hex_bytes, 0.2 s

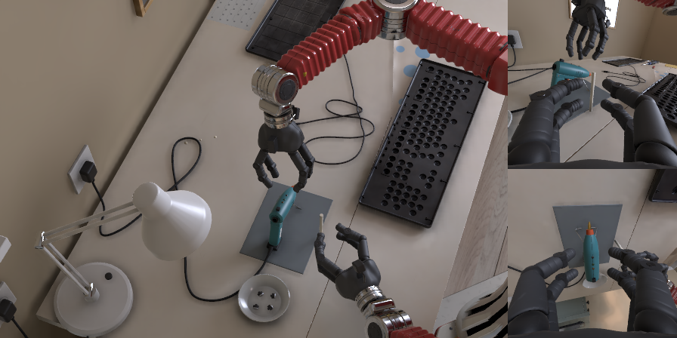R -11 1552 974, 7 92 -38, 93 -20 -32, 48, tips 18 -32 147, 18 32 147, -18 32 147, -18 -32 147. L 83 1592 849, -43 5 90, 90 -5 43, 27, tips 18 22 147, 18 -21 147, -18 -21 147, -18 22 147. Camera 1671, -4 84 54, 100 5 0

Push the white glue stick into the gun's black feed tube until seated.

7C87D882C7EE7E97D09E18008008008008008008008008008008008007BF80D84F774870873C7F800800800800800800800800800800800800
